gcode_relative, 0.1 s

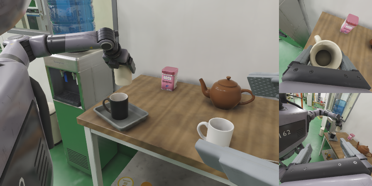R 378 -71 374, -31 91 -27, 82 40 41, 94. L 394 621 192, 38 54 -75, 82 -57 1, 83. Camera 232 -209 488, 24 86 -44, 96 -27 -1

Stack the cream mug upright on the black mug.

T2 G91 G1 X-5.7 Y-10.9 Z1.0 A0.1 B0.1 C3.9 S67.6
